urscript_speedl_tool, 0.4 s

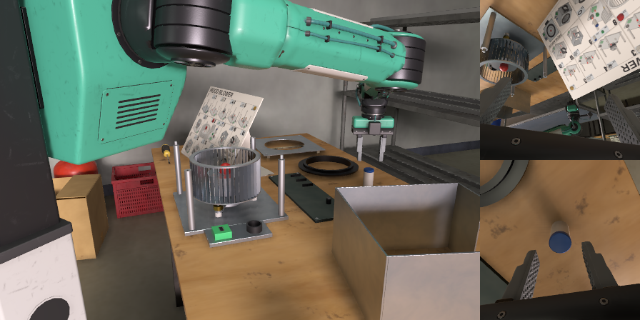R 381 342 1068, 0 100 -1, 99 -1 -16, 50. L -251 55 1280, 56 79 -23, 56 -16 81, 110. Base. Camera 439, -1 30 95, 100 3 0

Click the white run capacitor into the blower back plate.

speedl(in_tool([0.002, -0.001, 0.018, 0.00, 0.00, 0.00]), a=5) # right
rq_move(138) # right
speedl(in_tool([0.000, 0.000, 0.000, 0.00, 0.00, 0.00]), a=5) # left
rq_move(0) # left
set_base([0.000, 0.000, 0.000])
